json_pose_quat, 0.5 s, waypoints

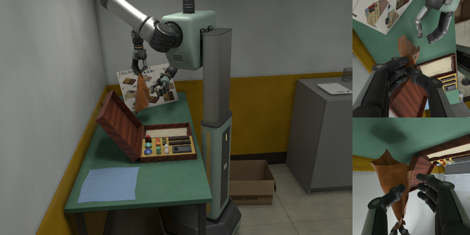R 374 -102 174, 1 92 -39, -100 1 -1, 25, tips 0 -22 145, 23 20 147, 0 21 147, -23 20 147. L 418 -23 329, -1 0 -100, -99 -17 1, 0, tips 0 -3 141, 23 -14 147, 0 -17 148, -23 -14 146. Base. Camera -717 1428 858, 47 -77 -42, -86 -51 -4
{"right": {"position": [0.374, -0.102, 0.174], "rotation": [0.395, -0.590, 0.590, 0.386], "gripper": 0.025, "thumb": [0.000, -0.022, 0.145], "index": [0.023, 0.020, 0.147], "middle": [0.000, 0.021, 0.147], "ring": [-0.023, 0.020, 0.147]}, "left": {"position": [0.418, -0.023, 0.329], "rotation": [0.004, 0.765, -0.644, -0.006], "gripper": 0.000, "thumb": [0.000, -0.003, 0.141], "index": [0.023, -0.014, 0.147], "middle": [0.000, -0.017, 0.148], "ring": [-0.023, -0.014, 0.146]}, "base": [0.000, 0.000, 0.000]}

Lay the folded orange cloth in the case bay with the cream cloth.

{"right": {"position": [0.373, -0.046, 0.150], "rotation": [0.415, -0.567, 0.590, 0.397], "thumb": [0.000, -0.021, 0.145], "index": [0.023, 0.020, 0.146], "middle": [0.000, 0.020, 0.146], "ring": [-0.023, 0.020, 0.146]}, "left": {"thumb": [0.000, -0.014, 0.133], "middle": [0.000, 0.001, 0.142]}}
